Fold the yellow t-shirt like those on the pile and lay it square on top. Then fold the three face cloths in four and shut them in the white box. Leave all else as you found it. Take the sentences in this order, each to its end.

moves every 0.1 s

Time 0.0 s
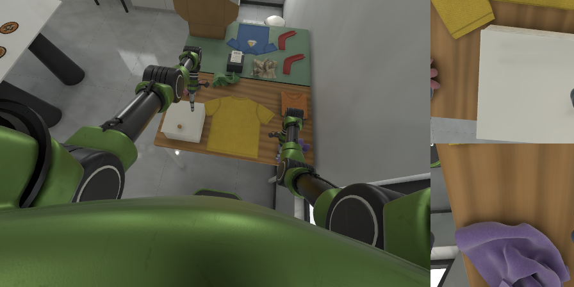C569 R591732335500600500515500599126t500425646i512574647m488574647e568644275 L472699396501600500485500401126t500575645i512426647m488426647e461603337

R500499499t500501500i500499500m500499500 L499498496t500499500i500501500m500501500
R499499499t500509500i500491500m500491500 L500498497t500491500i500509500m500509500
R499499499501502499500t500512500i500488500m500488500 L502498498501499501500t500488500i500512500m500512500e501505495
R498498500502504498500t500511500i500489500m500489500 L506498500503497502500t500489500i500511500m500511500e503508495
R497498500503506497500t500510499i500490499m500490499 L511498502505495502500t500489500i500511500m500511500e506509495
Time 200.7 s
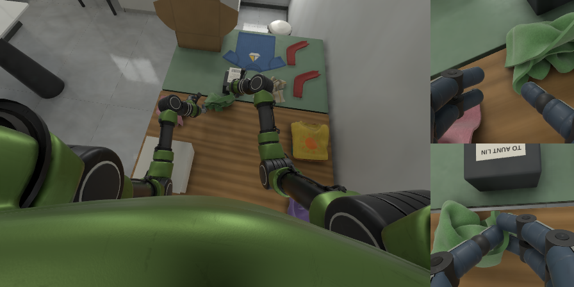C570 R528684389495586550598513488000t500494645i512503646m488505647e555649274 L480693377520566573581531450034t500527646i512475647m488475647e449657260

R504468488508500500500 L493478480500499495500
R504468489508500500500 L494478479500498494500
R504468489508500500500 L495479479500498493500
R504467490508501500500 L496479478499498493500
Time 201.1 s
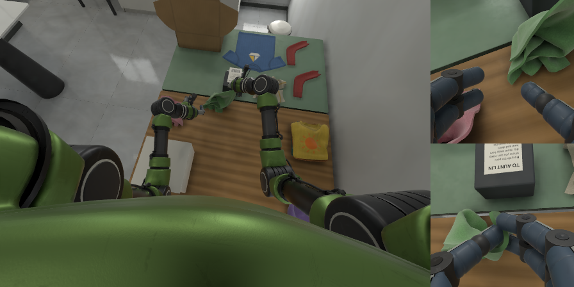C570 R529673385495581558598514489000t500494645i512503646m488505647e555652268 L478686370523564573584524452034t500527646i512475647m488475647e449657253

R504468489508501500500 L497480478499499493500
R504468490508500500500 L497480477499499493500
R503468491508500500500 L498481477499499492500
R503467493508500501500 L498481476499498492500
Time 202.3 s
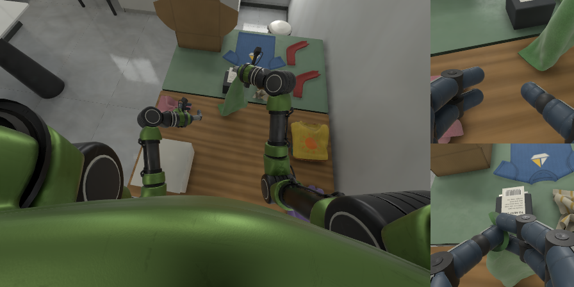C570 R531638380495561579598517492000t500494645i512503646m488505647e556653262 L477672354532562572589507455034t500527646i512475647m488475647e450656238

R501466497508500500500 L500499499
R501466497508500500500
R501467497507500500500
R501471498507500500500
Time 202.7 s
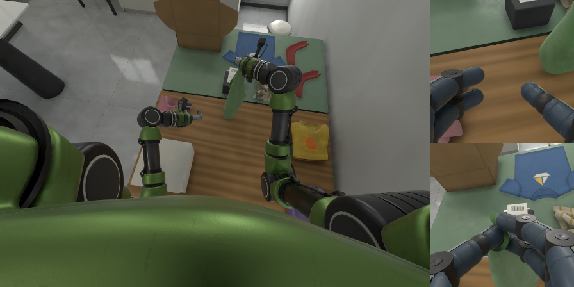C570 R532626380495554584598518494000t500494645i512503646m488505647e556653264 L477672354532562572589507455034t500527646i512475647m488475647e450656238

R500475499506500500500
R500483499
R500488498503500500500
R500494498
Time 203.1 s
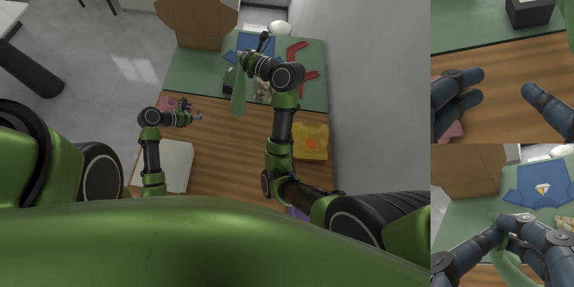C570 R532620380495550586598518495000t500494645i512503646m488505647e556652266 L477672354532562572589507455034t500527646i512475647m488475647e450656238

hold
hold
hold
hold
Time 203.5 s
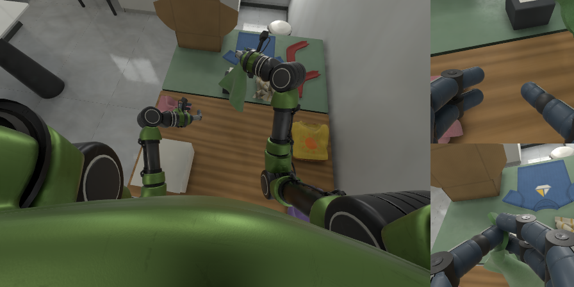C570 R532620380495550587598518495000t500494645i512503646m488505647e556652266 L477672354532562572589507455034t500527646i512475647m488475647e450656238

hold
hold
hold
hold
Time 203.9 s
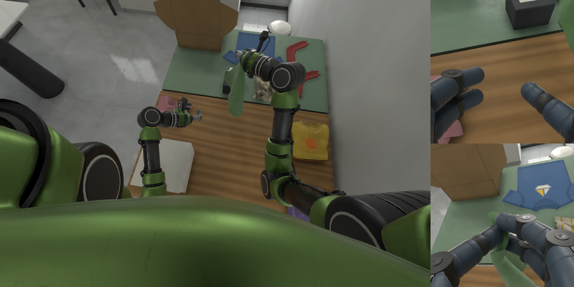C570 R532620380495550587598518495000t500494645i512503646m488505647e556652266 L477672354532562572589507455034t500527646i512475647m488475647e450656238

hold
hold
hold
hold
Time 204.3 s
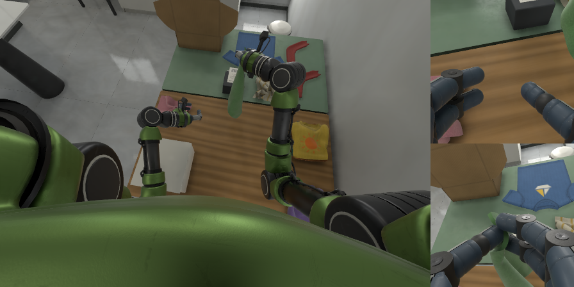C570 R532620380495550587598518495000t500494645i512503646m488505647e556652266 L477672354532562572589507455034t500527646i512475647m488475647e450656238

hold
hold
hold
hold
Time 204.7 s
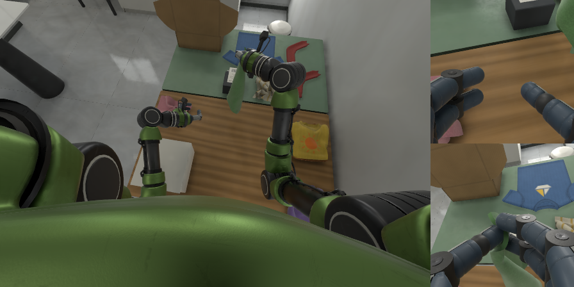C570 R532620380495550587598518495000t500494645i512503646m488505647e556652266 L477672354532562572589507455034t500527646i512475647m488475647e450656238

hold
hold
hold
hold
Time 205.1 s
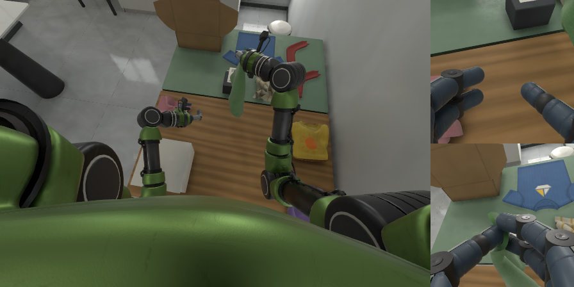C570 R532620380495550587598518495000t500494645i512503646m488505647e556652266 L477672354532562572589507455034t500527646i512475647m488475647e450656238

hold
hold
hold
hold
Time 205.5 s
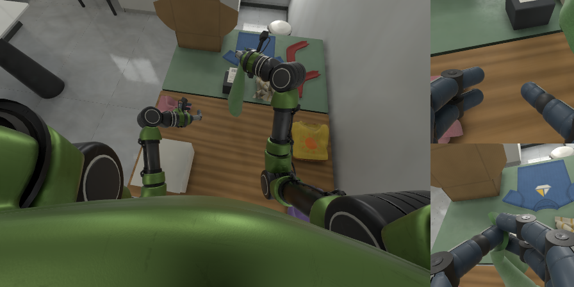C570 R532620380495550587598518495000t500494645i512503646m488505647e556652266 L477672354532562572589507455034t500527646i512475647m488475647e450656238

hold
hold
hold
hold
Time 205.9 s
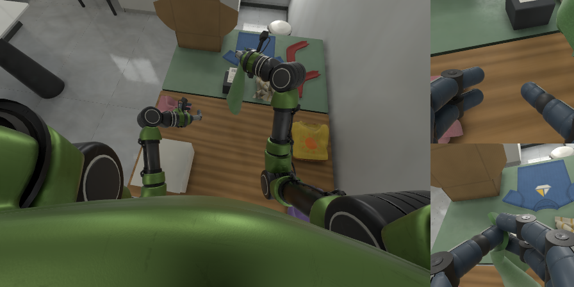C570 R532620380495550587598518495000t500494645i512503646m488505647e556652266 L477672354532562572589507455034t500527646i512475647m488475647e450656238

hold
hold
hold
hold
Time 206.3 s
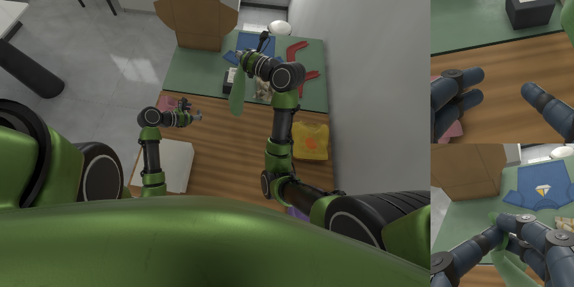C570 R532620380495550587598518495000t500494645i512503646m488505647e556652266 L477672354532562572589507455034t500527646i512475647m488475647e450656238

hold
hold
hold
hold
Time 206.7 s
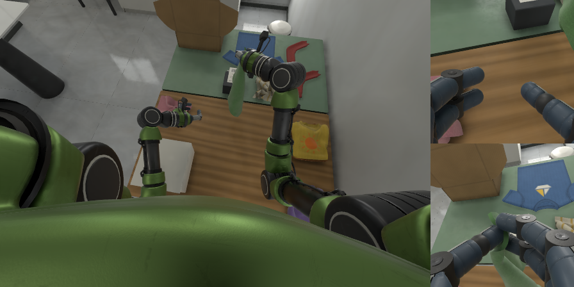C570 R532620380495550587598518495000t500494645i512503646m488505647e556652266 L477672354532562572589507455034t500527646i512475647m488475647e450656238

hold
hold
hold
hold
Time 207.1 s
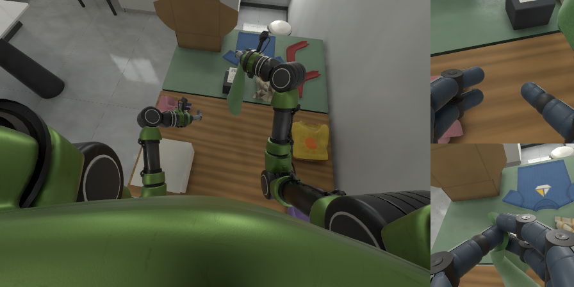C570 R532620380495550587598518495000t500494645i512503646m488505647e556652266 L477672354532562572589507455034t500527646i512475647m488475647e450656238

hold
hold
hold
hold
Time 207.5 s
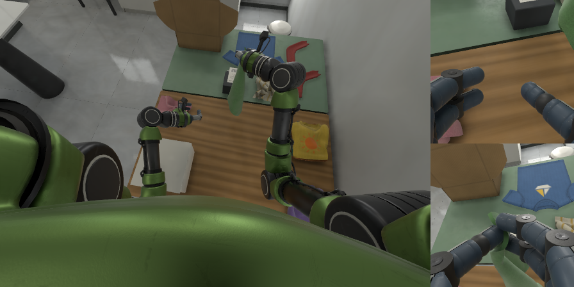C570 R532620380495550587598518495000t500494645i512503646m488505647e556652266 L477672354532562572589507455034t500527646i512475647m488475647e450656238

hold
hold
hold
hold
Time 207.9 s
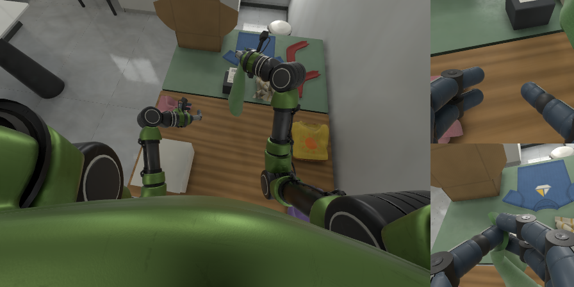C570 R532620380495550587598518495000t500494645i512503646m488505647e556652266 L477672354532562572589507455034t500527646i512475647m488475647e450656238

hold
hold
hold
hold
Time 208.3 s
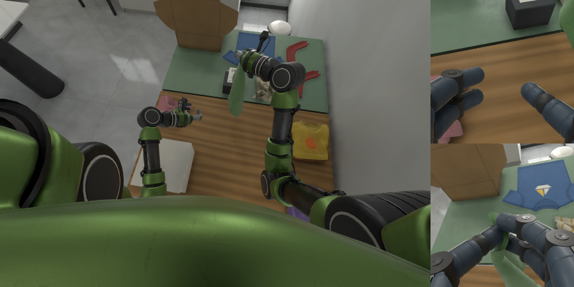C570 R532620380495550587598518495000t500494645i512503646m488505647e556652266 L477672354532562572589507455034t500527646i512475647m488475647e450656238

hold
hold
hold
hold
